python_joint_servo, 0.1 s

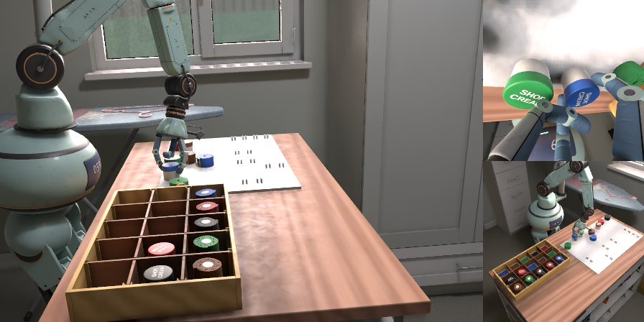R joints -16 39 127 -28 32 146, 296 30 41, -24 -30 -92, -19 -92 35, 45, tips 0 28 103, 49 28 147, -7 2 146. Torso joints 314. Base. Camera 441 -1333 475, 6 95 -30, 100 -8 -4
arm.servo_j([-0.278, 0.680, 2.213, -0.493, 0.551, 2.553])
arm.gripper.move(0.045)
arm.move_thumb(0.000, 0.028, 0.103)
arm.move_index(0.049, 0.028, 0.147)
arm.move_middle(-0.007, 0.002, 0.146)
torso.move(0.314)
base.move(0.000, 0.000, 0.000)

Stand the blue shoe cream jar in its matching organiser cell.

arm.servo_j([-0.279, 0.668, 2.216, -0.488, 0.558, 2.547])
arm.gripper.move(0.031)
arm.move_index(0.037, 0.023, 0.146)
arm.move_middle(0.005, 0.007, 0.140)
